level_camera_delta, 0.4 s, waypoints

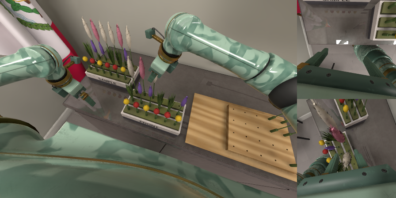R 23 367 328, -30 94 18, 50 -1 87, 46. L -284 435 263, 3 100 6, 85 0 -53, 110. Base. Camera 637, 0 86 50, 100 0 0

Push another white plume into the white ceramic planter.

R512499494 L500500500 B500500500
